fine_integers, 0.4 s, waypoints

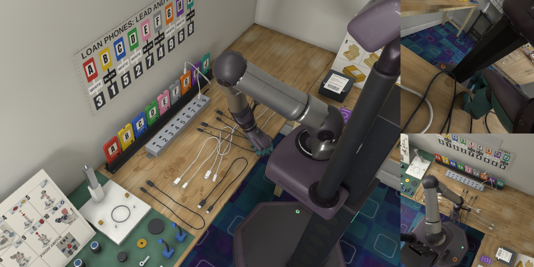R 267 -11 -5, 0 0 -100, -99 -15 0, 4, tips 18 34 106, 18 64 108, 6 43 74, -10 40 66, -21 39 59. Base. Camera -175 811 1168, 45 -47 -76, -72 -69 0
26685,-1140,-513,-23771,20527,44,439,1757,3445,10579,1757,6433,10809,581,4336,7399,-1015,4032,6615,-2111,3930,5931,0,0,0

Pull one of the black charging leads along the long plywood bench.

26694,-1131,-554,-23773,20532,53,0,1856,4434,10054,1962,5105,10194,633,4331,6906,-1011,4026,6139,-2033,3987,5506,-3,4,0
